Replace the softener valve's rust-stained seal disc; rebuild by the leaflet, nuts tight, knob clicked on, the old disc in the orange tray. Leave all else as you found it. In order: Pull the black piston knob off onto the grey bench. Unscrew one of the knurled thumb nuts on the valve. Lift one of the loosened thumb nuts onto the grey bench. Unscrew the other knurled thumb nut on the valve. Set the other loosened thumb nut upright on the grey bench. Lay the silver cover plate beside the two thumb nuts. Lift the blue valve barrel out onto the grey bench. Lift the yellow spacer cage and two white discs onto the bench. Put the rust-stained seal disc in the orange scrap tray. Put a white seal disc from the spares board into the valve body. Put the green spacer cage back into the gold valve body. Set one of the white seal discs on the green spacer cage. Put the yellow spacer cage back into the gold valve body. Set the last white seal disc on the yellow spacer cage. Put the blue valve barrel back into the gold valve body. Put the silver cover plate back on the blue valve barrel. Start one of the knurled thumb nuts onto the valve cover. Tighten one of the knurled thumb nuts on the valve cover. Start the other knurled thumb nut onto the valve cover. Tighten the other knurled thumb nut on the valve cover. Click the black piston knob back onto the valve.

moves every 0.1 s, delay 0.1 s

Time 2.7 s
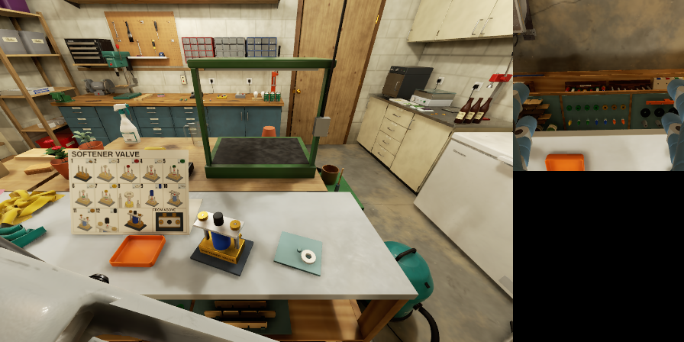C533 R374579249501600500400501499126t518426647i518574647m482574647r482426647e467507247

hold
R501500501t500504500i500496500m500496500r500504500
Rt500507500i500493500m500493500r500507500
R501500501t500510500i500490500m500490500r500510500
Rt500510500i500490500m500490500r500510500
Rt500509500i500490500m500490500r500510500
Rt500506500i500490500m500490500r500510500
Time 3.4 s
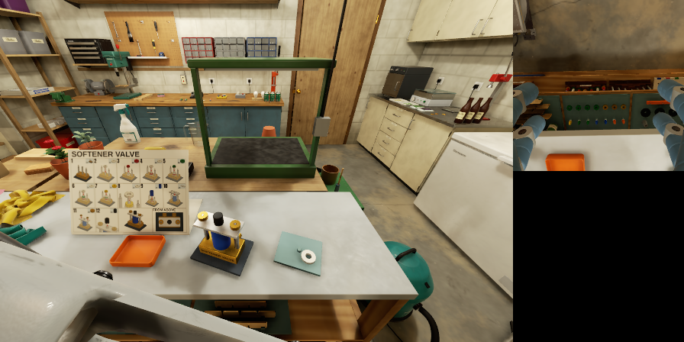C533 R374578250501600500400501499107t518439647i518561647m482561647r482439647e468507247

Rt500505500i500489500m500489500r500511500
Rt500505500i500489500m500489500r500511500
Rt500507500i500489500m500489500r500511500
Rt500508500i500489500m500489500r500511500
Rt500508500i500489500m500489500r500511500
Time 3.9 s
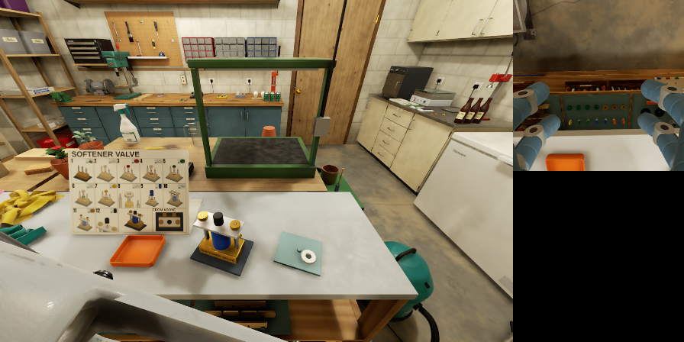C533 R374579250501600500400501499081t518448647i518545647m482545647r482455647e468507247

Rt500508500i500496500m500496500r500504500
Rt500508500i500496500m500496500r500504500
Rt500508500
Rt500502500i500490499m500490499r500510499
Rt500513497i500475494m500475494r500525494
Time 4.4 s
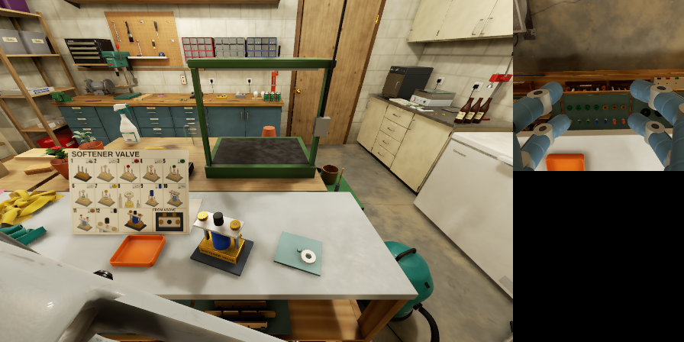C533 R374579250501600500400501499060t518461647i518537647m482537647r482463647e468507247

R500500505t500502500i500501500m500501500r500499500
R500500516
R500500530t500496501
R501500542
R504500551500501500500
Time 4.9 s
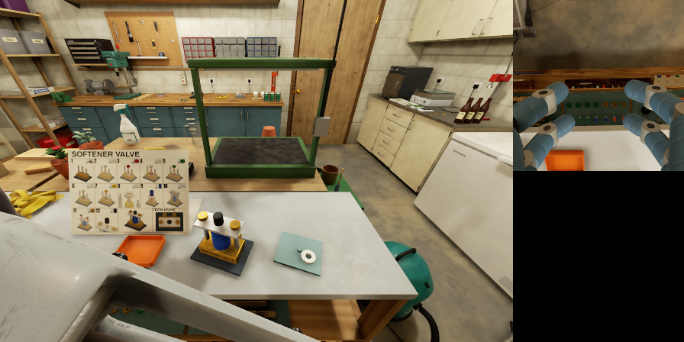C533 R375579258501600500400501499055t518464647i518535647m482535647r482465647e468508252

R507500554500502500500
R511499554500504500500
R514499553501506500500
R518499552501507500500
R521500550500508500500
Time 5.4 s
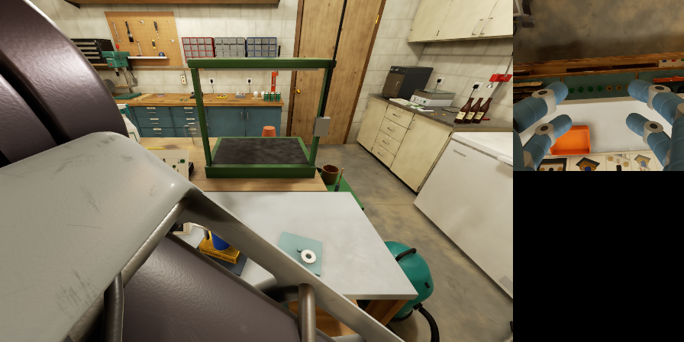C533 R380578286501600500400501506056t518464647i518536647m482536647r482464647e471506265

R524500549500508500500
R528500547500508500500
R531500545501508500500
R534500543501508500500
R537501540500507500500
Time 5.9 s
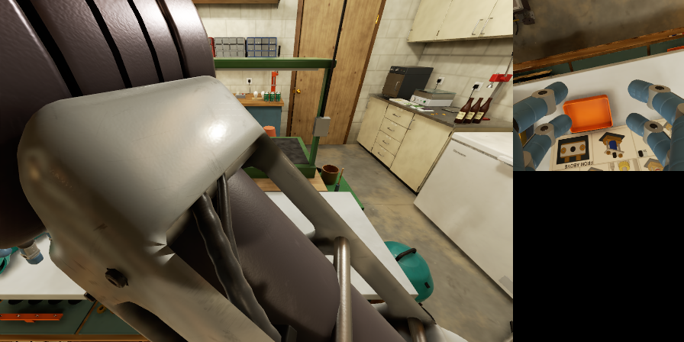C533 R394578311500600500402500521056t518464647i518536647m482536647r482464647e480501275

R540501538500508500500
R542501535500508500500
R544502532500508500500
R546502530500508500500
R548502527501508499500
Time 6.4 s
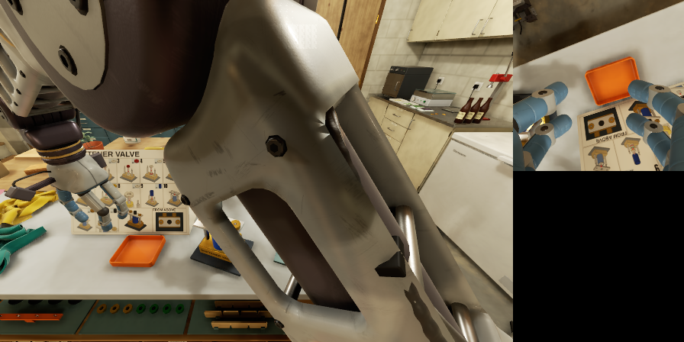C533 R416579329500600499406500534056t518464647i518536647m482536647r482464647e494493280

R549503525501507499500
R550504522500507499500
R551504519500508500500
R552505516500508500500
R553505514500508500500
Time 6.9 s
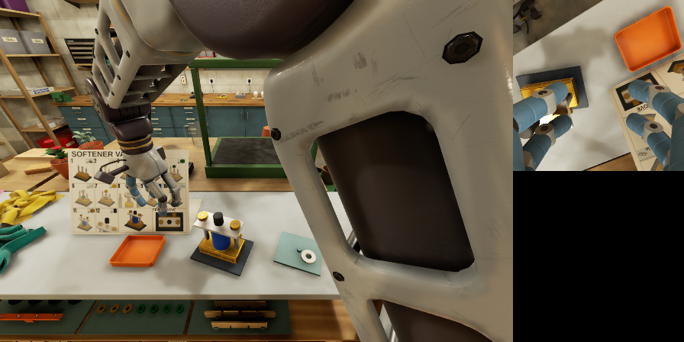C533 R442581341500600500412500547056t518464647i518536647m482536647r482464647e509486281

R553506512500508499500
R552505509501507499500
R548506507500505499500
R540505505500503500500
R528504503
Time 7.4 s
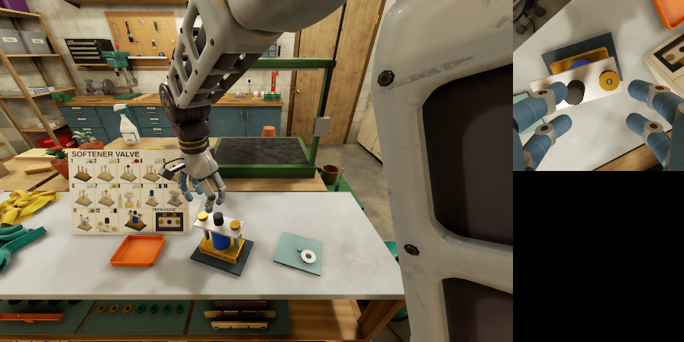C533 R469584346500600500418500557056t518464647i518536647m482536647r482464647e521481279

R517502501
hold
hold
R500500500
hold
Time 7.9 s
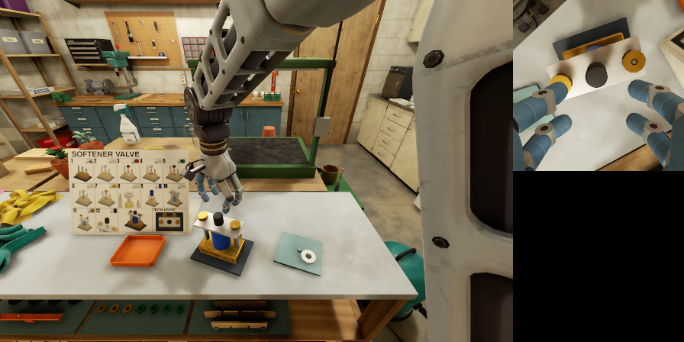C533 R475585347500600500418500558056t518464647i518536647m482536647r482464647e523480278

R500508500t500503500i500497500m500497500r500503500
R501523499500501500500t500507500i500493500m500493500r500507500
R501532499t500510500i500490500m500490500r500510500
R501526499t500511500i500488500m500488500r500512500
R500516500t500511500i500488500m500488500r500512500
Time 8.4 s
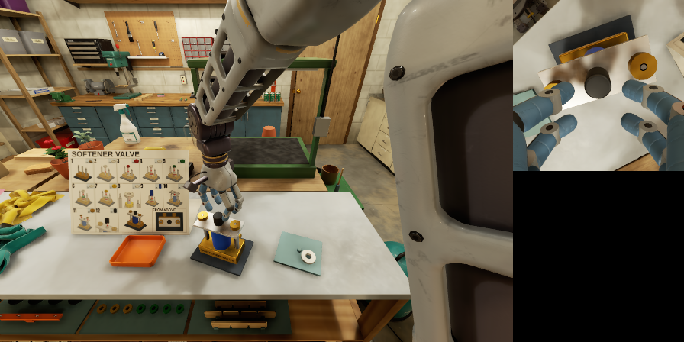C533 R475596346500600500419500558037t518474647i518527647m482527647r482473647e521482282

R500507500t500511500i500488500m500488500r500512500
R500503500t500504499i500496499m500496499r500504499
Rt500510496i500484494m500485494r500515494
R500501500t500520490i500469484m500473485r500527485
Rt500528486i500460477m500465479r500535479
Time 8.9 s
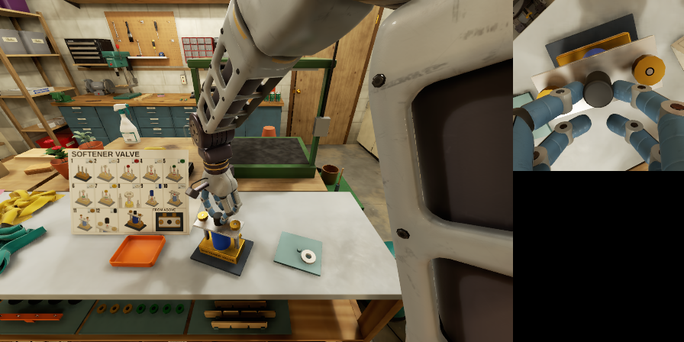C533 R475598346500600500419500558022t518481646i518519646m482506641r482494641e520483283

Rt500527486m500476485r500524485
Rt500528486i500460477m500476486r500524486
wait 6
R500498500
R500496500
R500493500
R500490500
R500493500
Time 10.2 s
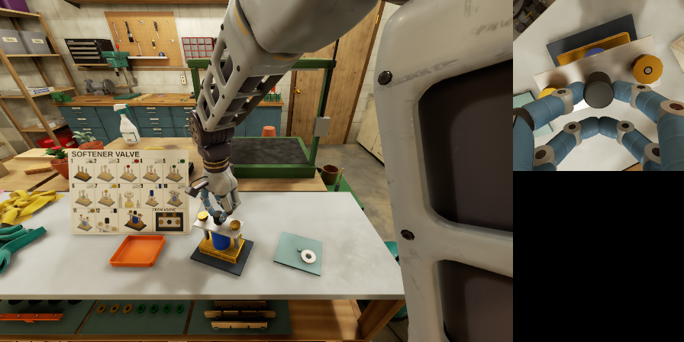C533 R475595346500600500419500558020t519482646i518519646m482505641r482495641e521482281

hold
hold
hold
R502492503500505500500t500525488i500463480m500479488r500521488
R505485507500510500500t500520492i500470486m500485493r500515493
R512489519500518500500t500517494i500474489m500490496r500510496
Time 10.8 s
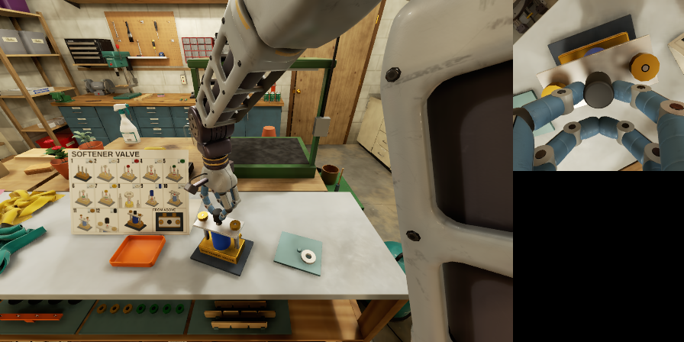C533 R476592347500600500422500562021t519482646i518519646m482505641r482495641e522481281

R519500531500526500500t500514495i500478491m500493497r500507497
R524512540500532500500t500513496i500480493m500495498r500505498
R526520543500535500500t500512496i500482494m500497499r500503499
R527527544500537500500t500511496i500484494m500498499r500502499
R526530542500538500500i500485494m500498499r500502499
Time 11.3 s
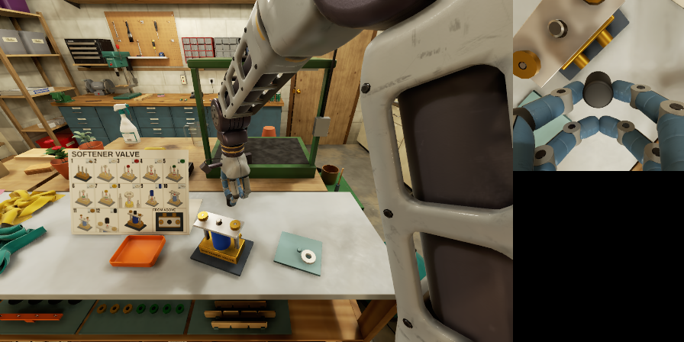C533 R486596365500600500463500593022t519481647i518519647m482506643r482494643e523487294

R525533541500537500500t500510496i500485495m500499499r500501499
R524535540500537500500i500486495
R523537537501537500500t500509497m500499500r500501500
R521539535501537500500i500487496
R518541529500535500500m500499500r500501500
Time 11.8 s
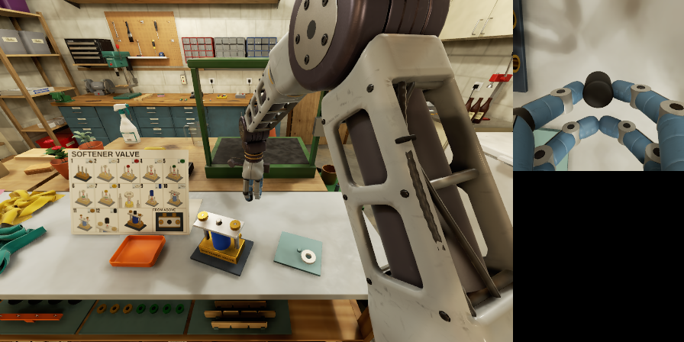C533 R499614386500600500530501595022t519481647i518519647m482507643r482493643e524501314

R514542522500532500500
R507533512501521499500
R502523505501509499500m500500499r500500499
R500511500501502500500
hold
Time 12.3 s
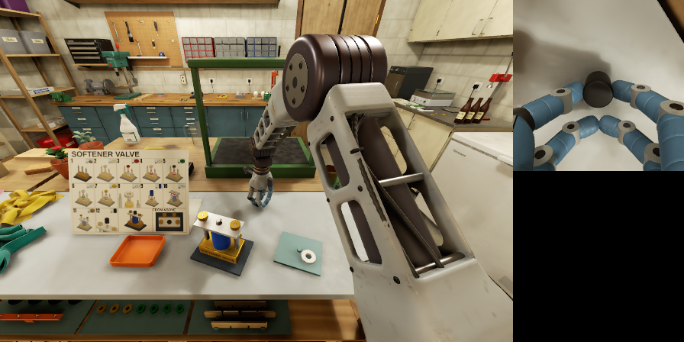C533 R504631394500600500564500577022t519481647i518519647m482507643r482493643e524510324

R500500499
hold
R499500500500500500500t500507498i500490497
R500501500t500502499i500497499
Rt500499500i500501500
R500501500m500501500r500499500
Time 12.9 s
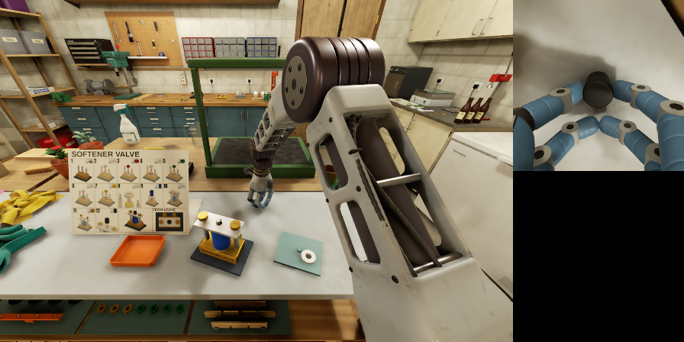C533 R504632394500600500564500576026t519479647i518521647m482508642r482492642e524510323

Rt500499500i500501500m500502500r500498500
Rt500499500i500501500m500502500r500498500
Rt500497500i500503500m500504501r500496501
Rt500494500i500506500m500511502r500489502
R500499500t500494500m500514503r500486503
R500491500t500497500m500513503r500487503
R500480499500502500500m500509502r500491502
R498469493500511500500
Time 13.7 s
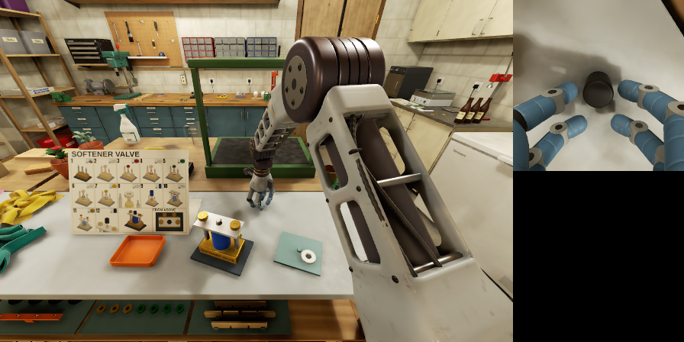C533 R504629394500600500565500576038t519473647i518527647m482523646r482477646e524508322

R494462485500522500500r500497501
R490460474500530500500
R488462465499534500500m500501501
R486466459499536500500
R485469456500537501500
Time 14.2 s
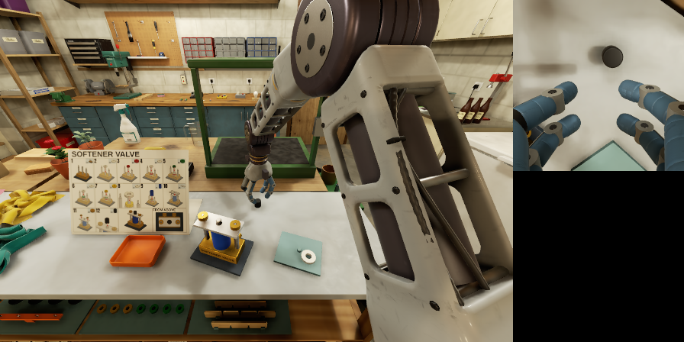C533 R500610382500600500592500539038t519473647i518527647m482527647r482473647e525494306

R484471454500537501500
R484473453499537500500
R483477453499537500500
R483479452499537500500
R483482451499536501500
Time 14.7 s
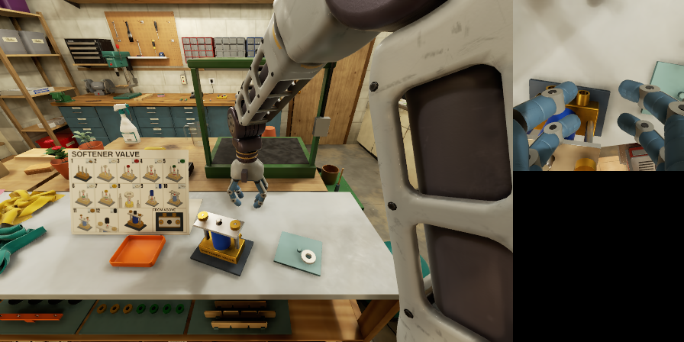C533 R491597357500600501596500473038t519473647i518527647m482527647r482473647e526482284

R484488454499533501500
R488497465499526500500
R492505477499519500500
R496506489499510500500
hold
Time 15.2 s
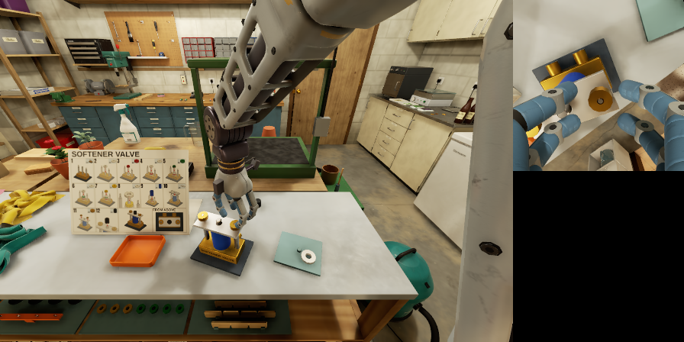C533 R485594339500600501573500432038t519473647i518527647m482527647r482473647e528478274

hold
hold
R500513500t500502500i500497500m500497500r500502500
R500523500t500506500i500494500m500494500r500505500
R500518500r500505500
